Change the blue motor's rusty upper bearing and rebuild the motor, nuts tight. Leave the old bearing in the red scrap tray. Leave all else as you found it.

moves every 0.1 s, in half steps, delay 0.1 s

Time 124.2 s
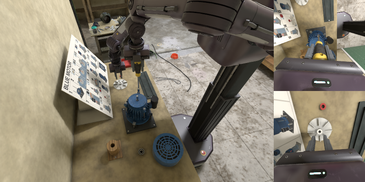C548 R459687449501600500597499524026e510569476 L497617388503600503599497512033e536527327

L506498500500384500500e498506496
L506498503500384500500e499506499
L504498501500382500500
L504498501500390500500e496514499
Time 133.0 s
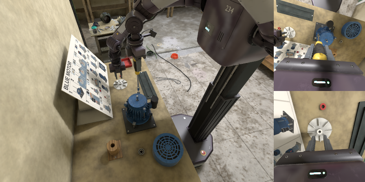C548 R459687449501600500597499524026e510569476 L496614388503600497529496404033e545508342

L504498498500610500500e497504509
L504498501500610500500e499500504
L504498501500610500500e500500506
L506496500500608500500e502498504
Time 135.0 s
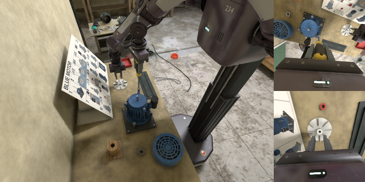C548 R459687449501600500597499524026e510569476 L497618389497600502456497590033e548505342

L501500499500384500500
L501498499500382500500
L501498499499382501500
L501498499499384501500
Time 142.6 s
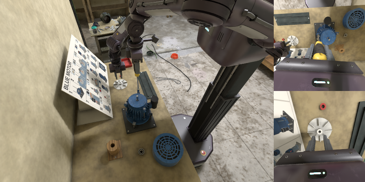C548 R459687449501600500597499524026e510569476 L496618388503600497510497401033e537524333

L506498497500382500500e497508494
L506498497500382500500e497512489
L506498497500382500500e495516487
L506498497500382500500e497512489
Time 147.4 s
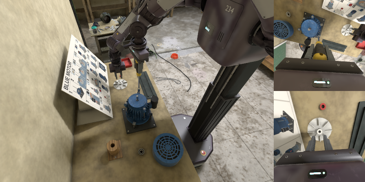C548 R459687449501600500597499524026e510569476 L497617389497600502457497590033e549503344

L500500497500384500500
L501500496499382501500
L503498497499382501500
L503498500500384500500
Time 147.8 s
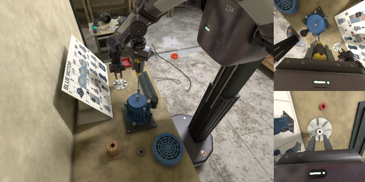C548 R459687449501600500597499524026e510569476 L496618389497600498405497530033e544510339

L503498500500384500500
L503498497500382500500
L503498494499382501500
L501498496499382501500e486530495
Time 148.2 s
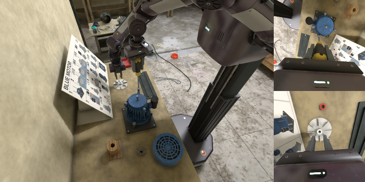C548 R459687449501600500597499524026e510569476 L496617389500600496417498445033e539517336

L503498497500384500500
L506498497500384500500e488530492
L506498497500382500500e494516495
L506498497500382500500e498506496
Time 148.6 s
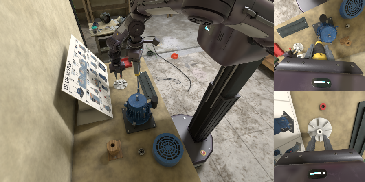C548 R459687449501600500597499524026e510569476 L496617388503600497490497401033e537524333

L504498496499384501500e500502497
L506498497499384501500e497510492
L504498498500382500500e498510490
L506500497500382500500
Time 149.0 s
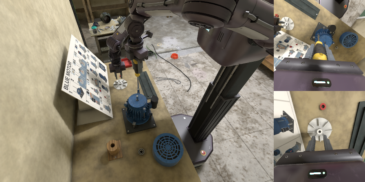C548 R459687449501600500597499524026e510569476 L496617388504600499563497422033e537525331

L506498497500382500500e498510487
L504498498500382500500e498508490
L506496500500382500500e498506493
L506498500500382500500e498510490
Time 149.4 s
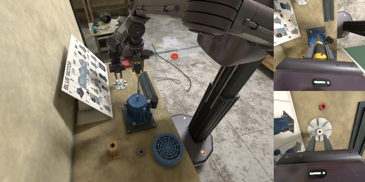C548 R459687449501600500597499524026e510569476 L497617388503600503599497512033e536527327

L503498500500382500500e500504494
L506500500500384500500e499508499
L504498501500384500500
L504496501500390500500e494514500
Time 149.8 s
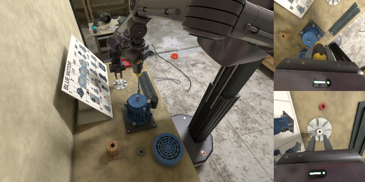C548 R459687449501600500597499524026e510569476 L497617388500600504562497579033e537528325

L503486497500430500500e502492504
L504478498500484500500e506478505
L504480498501546501500e507474510
L503488497501594501500e509470511
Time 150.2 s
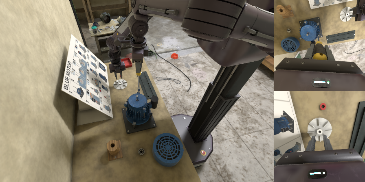C548 R459687449501600500597499524026e510569476 L497615389498600503505497600033e537527325

L503494494500614500500e509472517
L501496496500616500500
L503498497500614500500
L503498497500612500500
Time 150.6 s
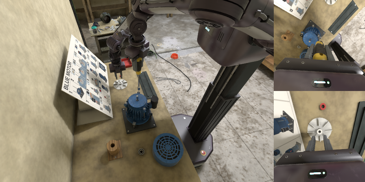C548 R459687449501600500597499524026e510569476 L497614388501600504574497567033e539521327

L503498497500614503500
L501498499500616503500
L501498499500618500500
L501496499500618500500e512470542
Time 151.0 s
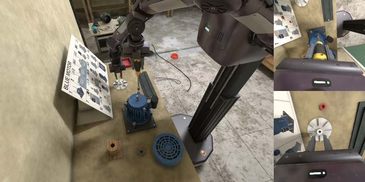C548 R459687449501600500597499524026e510569476 L497614388503600502599497486033e541516332

L501496499500616500500
L501498499500616500500
L501498499501618501500e511486529
L503498500501618501500e503496517
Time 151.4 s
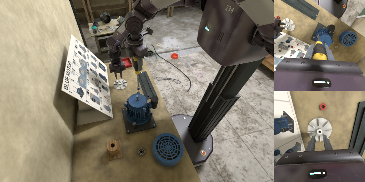C548 R459687449501600500597499524026e510569476 L496614388504600499561497421033e544509340

L504498498500618500500e499502510
L504498498500616500500e497504509
L503498500500618500500e499504504
L504498501500618500500e502498507
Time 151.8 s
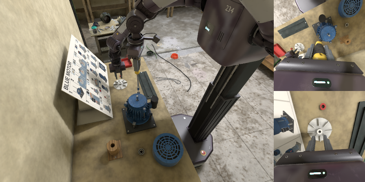C548 R459687449501600500597499524026e510569476 L496614388501600496466497406033e545508342

L506498500500618500500e503496506
L506498500500618500500e501496501
L506498500501616499500e501498499
L504498498501616499500e500500494
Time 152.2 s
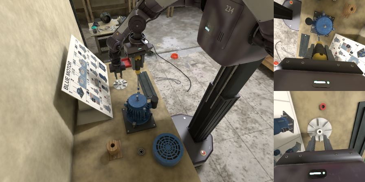C548 R459687449501600500597499524026e510569476 L496614389498600496405497468033e546506342

L503498497500618500500
L506498497500618500500e507492504
L506498497500618500500e506494500
L506498497500612500500
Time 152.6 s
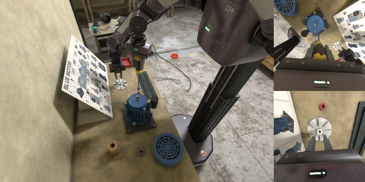C548 R459687449501600500597499524026e510569476 L497614389496600499416497554033e548504342

L506510497500572500500
L504520498500526500500
L503518500
hold
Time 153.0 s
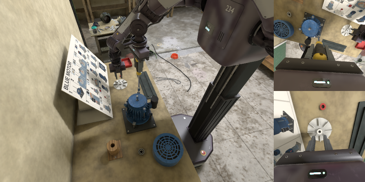C548 R459687449500600500597499524026e510569476 L497616389497600501456497590033e549503343

L503498497501500501500
hold
hold
L503498500500452500500
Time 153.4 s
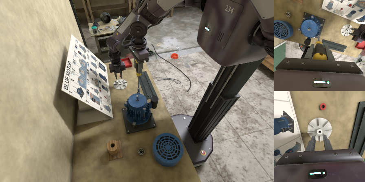C548 R459687449501600500597499524026e510569476 L497617389496600502456497590033e549504343

L500498500500402500500e468538475
L500498500500384500500
L501500496500382500500
L503500497500382500500
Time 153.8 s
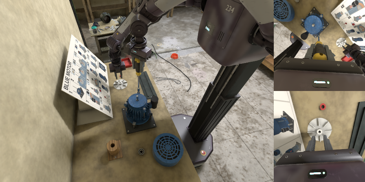C548 R459687449501600500597499524026e510569476 L497617389496600499414497551033e544509339

L504498498500382500500
L504496498500384500500
L503498497500384500500
L503500497500382500500e484532496
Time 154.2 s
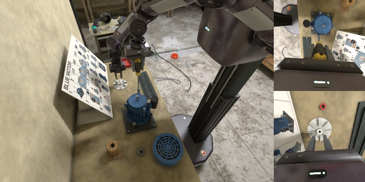C548 R459687449501600500597499524026e510569476 L496617389498600497403497475033e540516336

L503498497500382500500
L503496497499384501500
L504498496499384501500e491522497
L503500497500382500500e499506501
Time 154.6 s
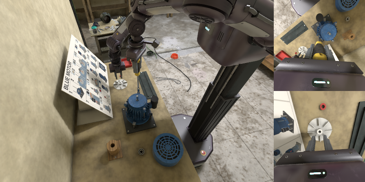C548 R459687449501600500597499524026e510569476 L496617389502600496469497405033e537523333

L504498498500382500500e499504499
L506496497500384500500e497508494
L506498497500384500500e498506493
L506500497500382500500e498510490
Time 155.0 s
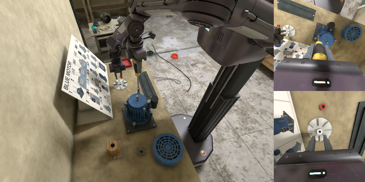C548 R459687449500600500597500524026e510569476 L496617388504600499554497416033e537524332

L506498497500382500500e497510489
L506498497500382500500e497512489
L504498498500382500500e497514489
L506498500500382500500e497512492
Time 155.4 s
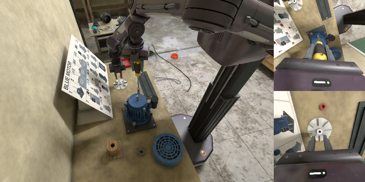C548 R459687449501600500597499524026e510569476 L496617388503600502599497490033e537526328

L504496498500382500500e498508493
L506498500500382500500e499506499
L506500500500384500500e497508500
L504498501500384500500e497504503
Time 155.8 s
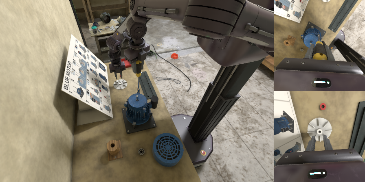C548 R459687449501600500597499524026e510569476 L497617388501600504578497563033e537527325

L503496500500390500500
L503488500500430500500
L503480497500484500500
L504480496500546500500e507476507
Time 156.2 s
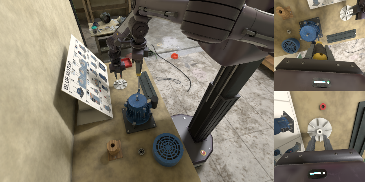C548 R459687449501600500597499524026e510569476 L497616389498600503504497600033e536529325

L504488496501594501500e510468510
L503494497500614500500e509472514
L503496497500616500500
L501498499500614500500
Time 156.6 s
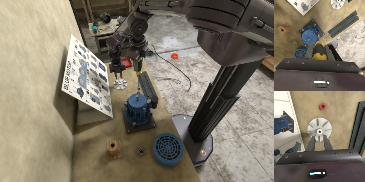C548 R459687449501600500597499524026e510569476 L497614388499600504548497587033e538523326

L503498497500612500500
L503498497500614500500
L501498499501616501500
L501496499501618501500e512470536
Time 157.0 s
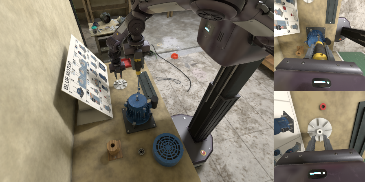C548 R459687449501600500597499524026e510569476 L497614388503600503598497520033e540518330

L504496498500618500500
L504498498499616501500
L501498499501618501500e515472539
L501498499500618500500
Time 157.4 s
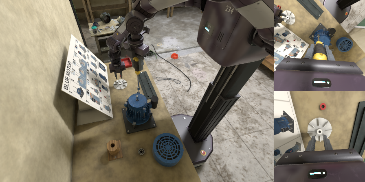C548 R459687449501600500597499524026e510569476 L497614388504600500577497436033e543511337

L501498499500616500500e505492524
L504498498500618500500e497504509
L503500497500612500500e497504506
L504510498500572500500
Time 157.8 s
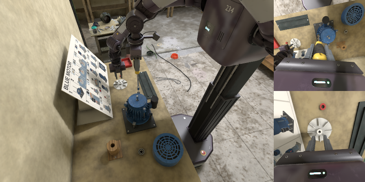C548 R459687449501600500597499524026e510569476 L496614389502600496487497401033e545508342

L504520498500526500500
L503516500e486520498
L501504499501500501500e490516496
hold
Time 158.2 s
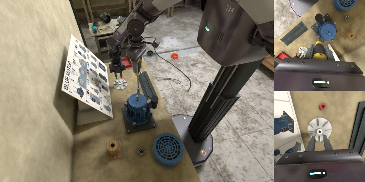C548 R459687449501600500597499524026e510569476 L496617389501600496456497410033e544510342

hold
hold
hold
L504498498501452499500
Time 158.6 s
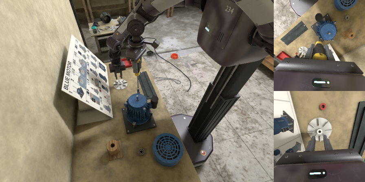C548 R459687449501600500597499524026e510569476 L496617388501600496456497410033e544510342

L504498498503402500500
L504500496501384501500
L503500494500382500500e481534479
L504498496499382499500
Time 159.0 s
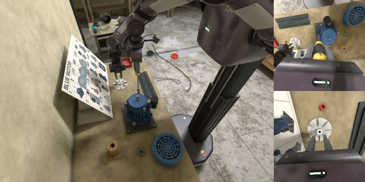C548 R459687449501600500597499524026e510569476 L496617389502600498513498401033e541515336

L506496500500384500500
L506498500500384500500
L506500497500382500500e487536479
L506500497500382500500
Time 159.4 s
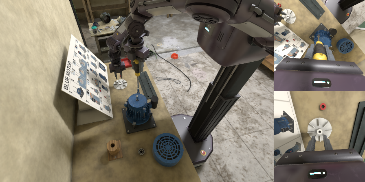C548 R459687449501600500597499524026e510569476 L496617388503600501585498448033e538522331

L506498497500384500500e494518489
L506498500500384500500e497510494
L504496501500382500500e499506499
L506498500500382500500e499506499
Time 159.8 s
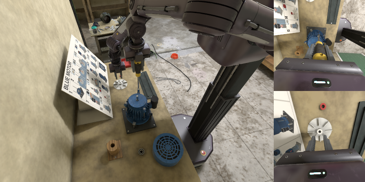C548 R459687449501600500597499524026e510569476 L497617388501600503594498534033e537527327

L503498500500382500500e500500500
L503498500500382500500e497506503
L503498500500392500500
L504498498501432501500
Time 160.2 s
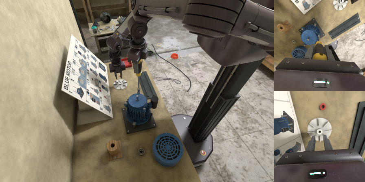C548 R459687449501600500597499524026e510569476 L497617389499600502533498594033e537527326

L503498497500476500500
L504498498500496500500
hold
hold
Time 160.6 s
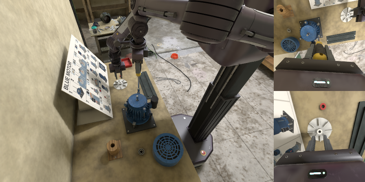C548 R459687449501600500597499524026e510569476 L497617389498600502503498600033e536530325

L504488496e503488506
L503480494500508500500e509472505
L500480494503546500500e513462507
L500488494501588499500e512466511
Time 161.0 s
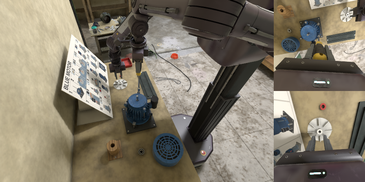C548 R459687449501600500597499524026e510569476 L497616388498600502503498600033e537526326

L498494490500608500500e510472515
L494496486499610501500e506482514
L491498483500610500500e505484515
L488498481500610500500e506478520
